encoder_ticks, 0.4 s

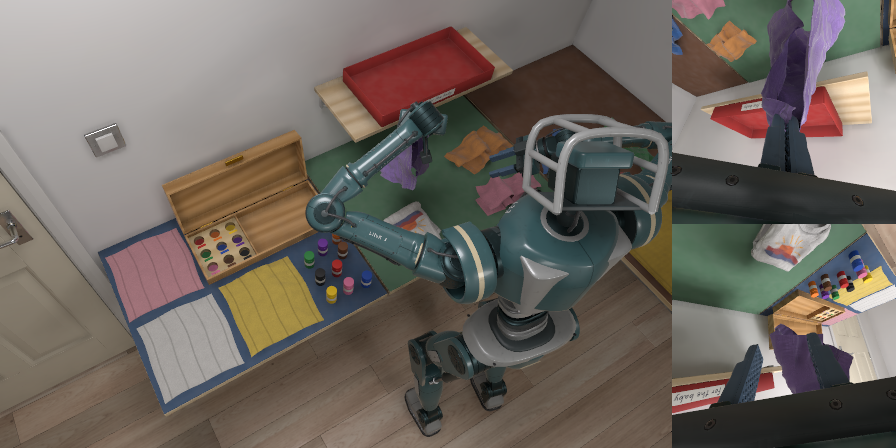R joints 96 67 -100 141 71 -36 22, 366 -85 339, 37 68 -64, -88 48 0, 48. L joints 105 54 -66 122 90 -86 43, 436 146 517, 56 -30 -77, 48 88 0, 2. Torso joints 463. Base. Camera -408 693 1570, 50 -19 -84, -33 -94 2
3139,2812,905,3655,2857,1633,2294,48,3238,2658,1295,3439,3072,1071,2535,2,463,0,0,2048

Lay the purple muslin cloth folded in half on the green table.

3139,2811,905,3656,2856,1632,2297,48,3238,2660,1296,3440,3072,1071,2534,1,463,3,-41,2041
